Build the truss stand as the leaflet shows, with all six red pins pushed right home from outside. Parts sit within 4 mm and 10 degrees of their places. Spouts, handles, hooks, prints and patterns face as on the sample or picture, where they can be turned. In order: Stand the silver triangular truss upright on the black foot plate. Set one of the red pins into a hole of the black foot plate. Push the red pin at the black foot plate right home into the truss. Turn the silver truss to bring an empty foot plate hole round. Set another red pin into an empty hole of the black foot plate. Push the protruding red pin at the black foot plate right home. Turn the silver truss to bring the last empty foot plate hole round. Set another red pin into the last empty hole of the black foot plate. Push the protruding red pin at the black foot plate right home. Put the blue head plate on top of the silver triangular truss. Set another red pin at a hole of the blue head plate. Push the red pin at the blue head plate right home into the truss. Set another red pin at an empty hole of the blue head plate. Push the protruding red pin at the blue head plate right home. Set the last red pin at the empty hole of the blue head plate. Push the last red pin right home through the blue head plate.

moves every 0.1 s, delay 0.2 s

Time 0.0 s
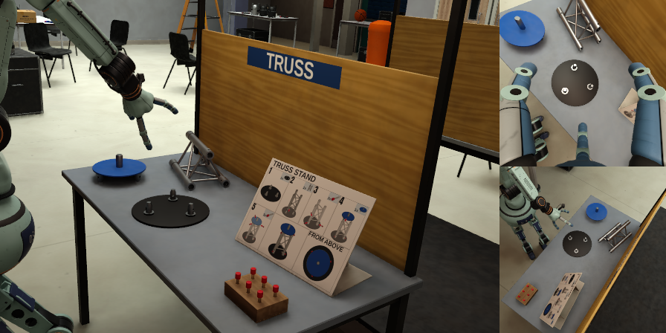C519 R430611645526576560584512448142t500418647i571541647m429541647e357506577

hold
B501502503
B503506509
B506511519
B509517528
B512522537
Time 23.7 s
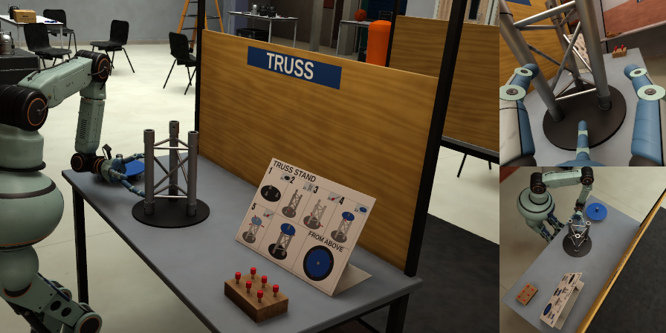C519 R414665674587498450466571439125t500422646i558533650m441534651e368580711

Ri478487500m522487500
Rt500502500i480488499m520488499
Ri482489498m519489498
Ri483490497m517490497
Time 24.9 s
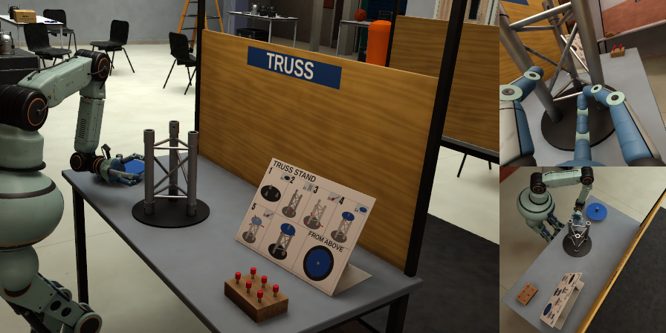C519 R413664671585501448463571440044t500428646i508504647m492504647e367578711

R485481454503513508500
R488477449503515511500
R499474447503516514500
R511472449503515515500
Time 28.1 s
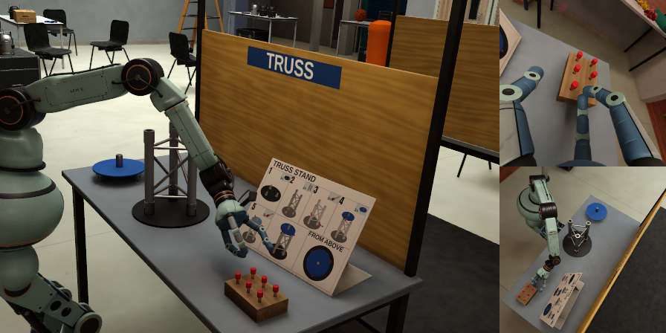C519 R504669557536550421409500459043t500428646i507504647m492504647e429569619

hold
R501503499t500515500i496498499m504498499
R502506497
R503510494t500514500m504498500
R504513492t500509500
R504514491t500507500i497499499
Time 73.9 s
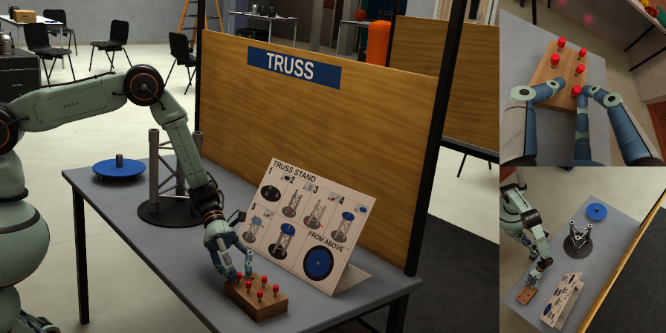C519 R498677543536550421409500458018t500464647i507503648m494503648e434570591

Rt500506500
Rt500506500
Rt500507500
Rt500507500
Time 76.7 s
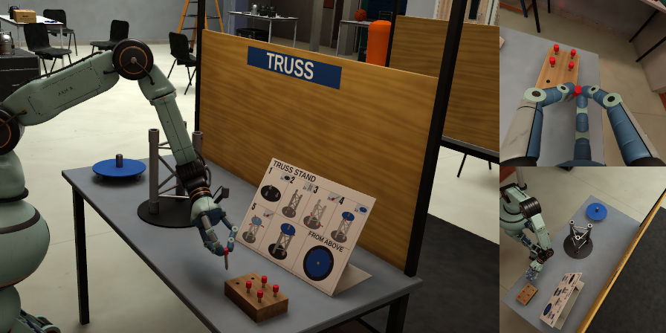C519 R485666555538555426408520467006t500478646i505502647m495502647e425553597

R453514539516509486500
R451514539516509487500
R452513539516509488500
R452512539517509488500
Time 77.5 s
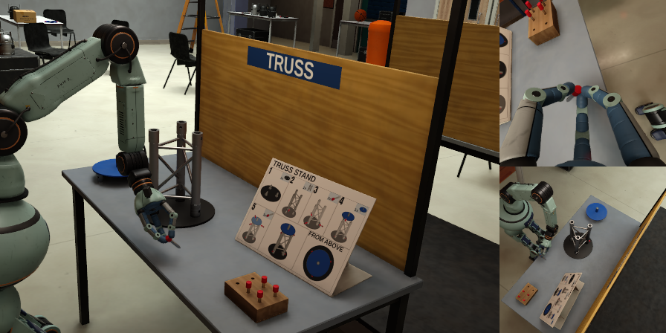C519 R443678590547569445423562512006t500478646i505502647m495502647e407548622

R452507541521509491500
R451506541521510492500
R451504542522509493500
R453504544523509494500
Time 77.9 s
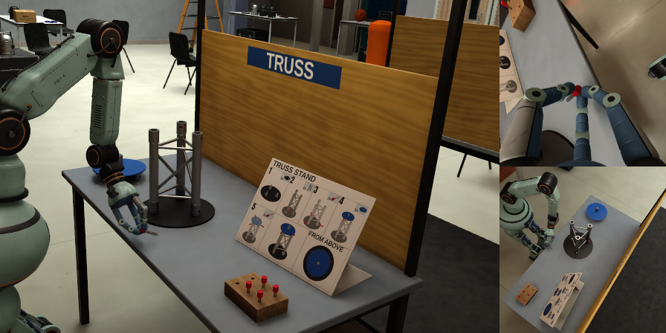C519 R422681608551576460436565541006t500478646i505502647m495502647e392546634

R455504546524510495500
R463504548525510496500
R472505549524509497500
R485505547520507497500
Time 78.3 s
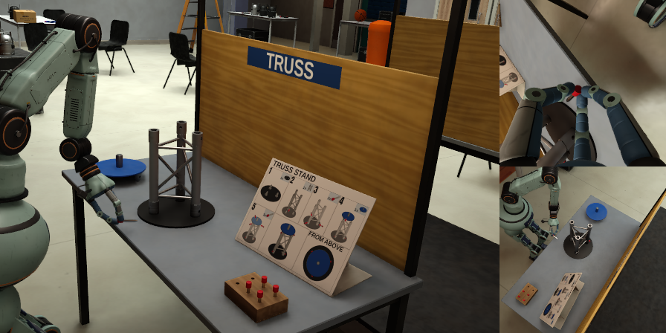C519 R405682625554581477448554566006t500478646i505502647m495502647e379545641

R498505541516505498500
R509504530510504499500
R514502521505502500500
R512500512
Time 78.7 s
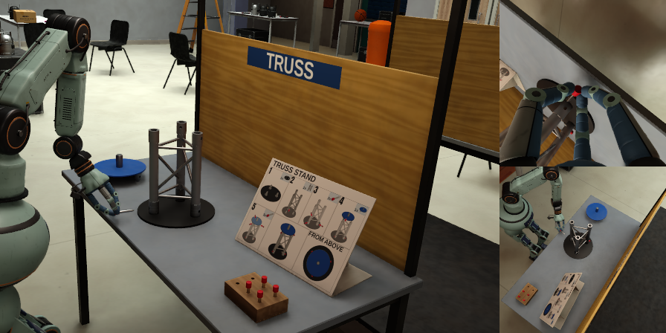C519 R402685646556582493459535584006t500478646i505502647m495502647e371546645

R508500506501500500500
R504500503
hold
hold
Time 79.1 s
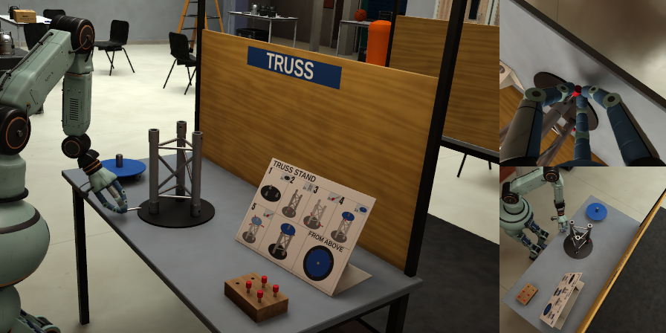C519 R406685649556582495459533585006t500478646i505502647m495502647e373547644

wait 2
R502501500500499500500
R505502501500498499500
R508502503499498499500
R510503505499498499500
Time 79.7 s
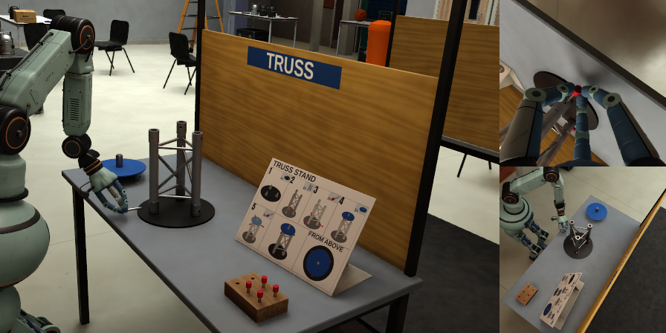C519 R406685649556582495459533585006t500478646i505502647m495502647e374547644

R510502505500498499500
R509501504
R508500504500499500500
R507500504
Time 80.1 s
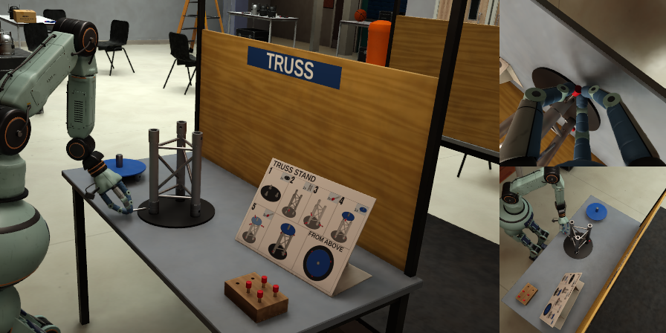C519 R410686651558582496457535583006t500478646i505502647m495502647e376548644

R507500504
R506500503
R506500504
hold
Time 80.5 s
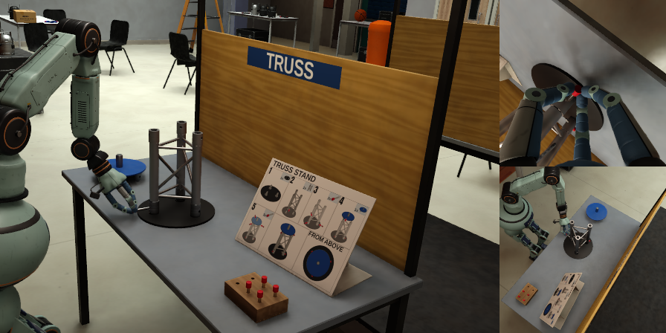C519 R413686652557582496456535583006t500478646i506502647m495501647e378549644

R504500503
hold
R501500501
R500501501
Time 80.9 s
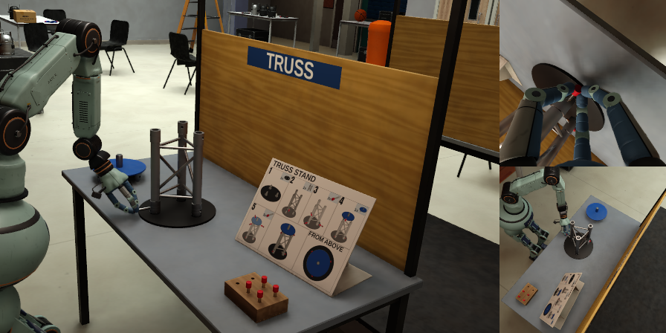C519 R414686653557582496456535583006t500478646i506501647m496501647e378549644

hold
hold
hold
Rt500491500i503504500m497503500
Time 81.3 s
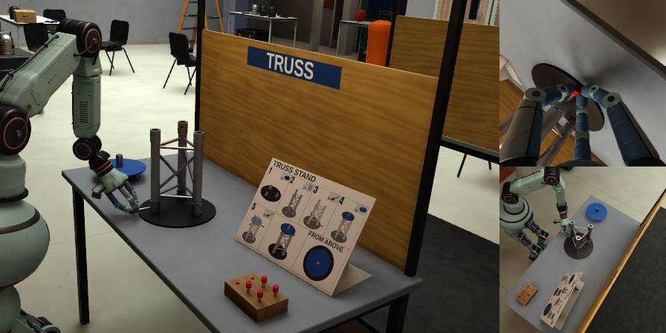C519 R414686653558582496456535583006t500478646i506501647m495501647e378549644

Rt500486503
Rt500486503i503504500m497504500
Rt500486502i501502499m498502500
Rt500486501
Rt500486501
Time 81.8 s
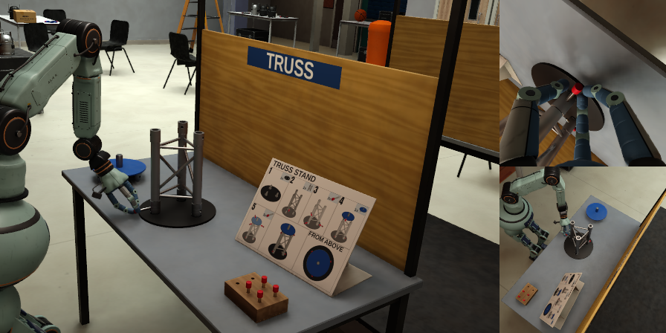C519 R414686653558582497456535583020t500464649i509505647m493504647e378549644

Rt500486500
Rt500486499
Rt500486498
Rt500486498
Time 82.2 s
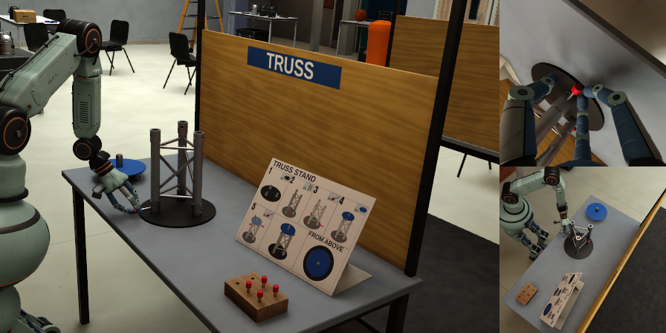C519 R414686653558582497456535583032t500447650i509505646m492505647e378549644

Rt500486497
Rt500486496
Rt500486496
R498499500t500486495
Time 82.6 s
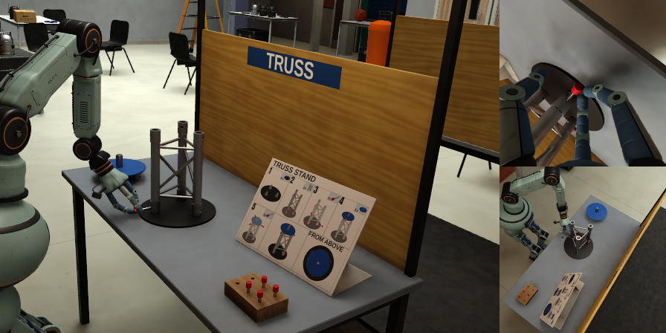C519 R414686653558582497456535583044t500429647i509505646m492505647e378549644

R495499499t500486494
R489497498t500489495
R483494497499500500500t500492497
R477491497496498500500t500495498
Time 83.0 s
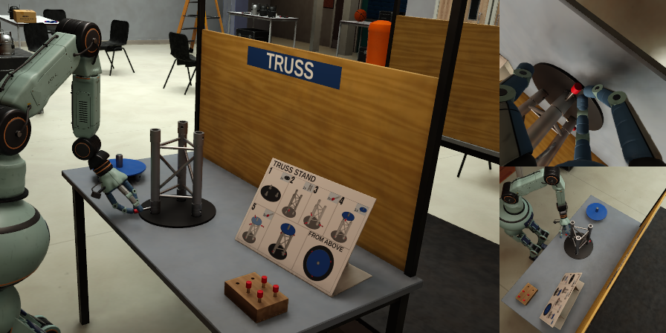C519 R412686653558582497456535583056t500412641i509505646m492505647e377548644

R473490498492495501500t500496498
R474492501487492502500t500495498
R479495504482490503500
R485499507478487504500t500497499
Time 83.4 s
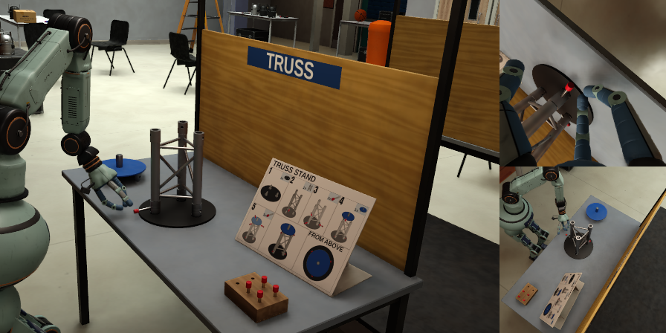C519 R402682652557582493451541577060t500405638i509505646m492505647e369545644

R491502509476486506500t500496498
R496503511475486507500t500496498
R498503512474485508500t500496498
R500503512473484510500t500496498
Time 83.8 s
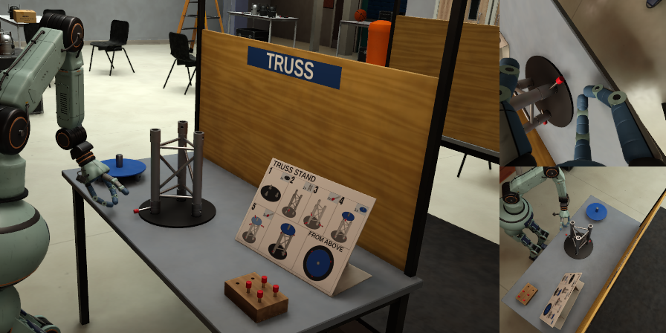C519 R396682655554581477435558550064t500400635i509505646m492505647e365548647

R503501512473484512500t500496497
R505498512473484514500t500495497
R507497510474485516500t500495497
R509496508474486518500t500496497
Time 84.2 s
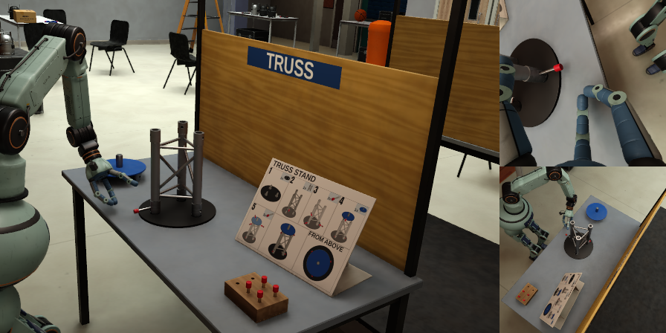C519 R397682659550577460420559514067t500395633i509505646m492505647e366554651

R511494508474486519500t500494494
R513493507475486520500t500494494
R515493505476487521500
R515494503479489520500
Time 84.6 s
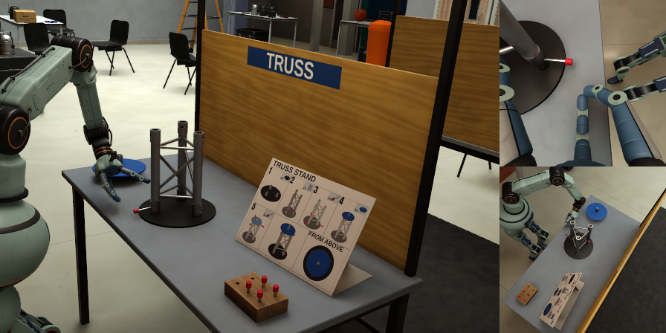C519 R401680663539568438408528473072t500388627i509505646m492505647e371565655

R515495501482492517500t500499499
R511496500487494512500t500499499
R508497500491496508500
R504498500496498504500
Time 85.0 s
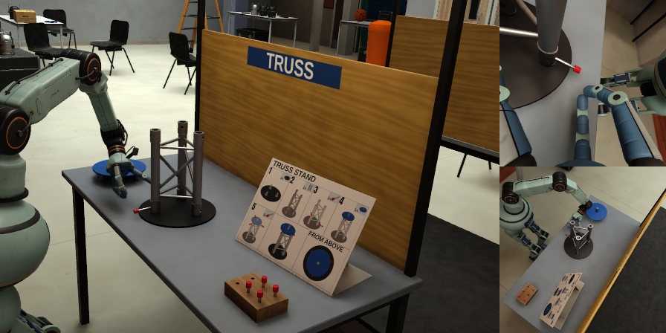C519 R406677664531559426410495457074t500384624i509505646m492505647e375573656

hold
hold
hold
hold
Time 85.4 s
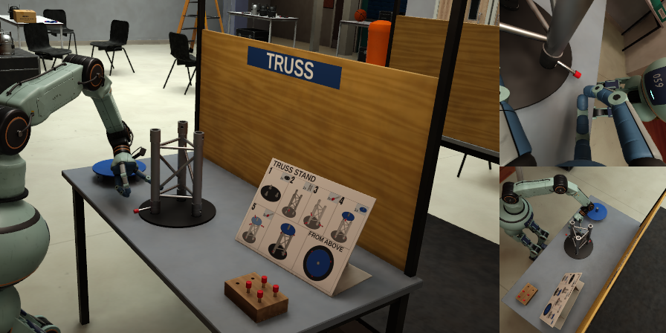C519 R408676664529556422412484455075t500383623i509505646m492505647e376576657

R502503496t500502502
R504507492
R506511487500499499500
R507513484500498499500
R507513484
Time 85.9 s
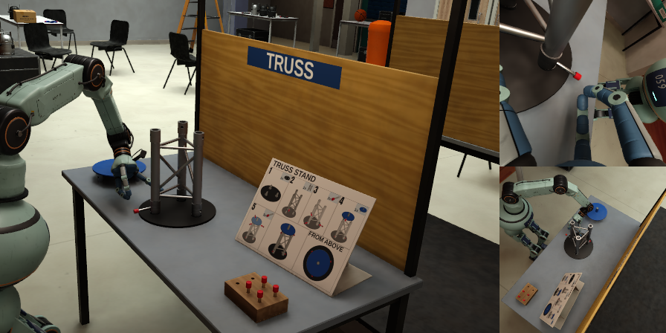C519 R410678661530556423412484455074t500385625i509505646m492505647e377576656

R507511486
R507510487
R506508489
R504506492
